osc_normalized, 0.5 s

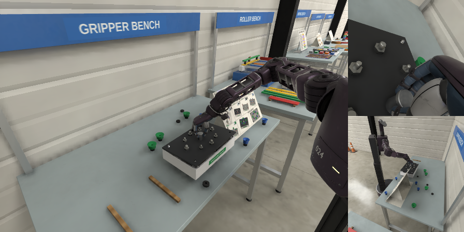R 406 -374 141, 0 0 -100, 100 10 0, 15, tips 13 23 104, 20 50 105, 4 50 105, -9 36 47, -17 32 46. Base. Camera 430 363 635, 12 -87 -47, -99 -12 -3

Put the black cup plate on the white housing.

[-0.009, -0.007, -0.029, 0.000, 0.000, 0.000, 1.00, 0.000, 0.000, 0.000, 0.000, 0.000, 0.000, 0.000, 0.000, 0.000, 0.000, 0.000, 0.000, 0.000, 0.000, 0.000, 0.000, 0.000, 0.000]
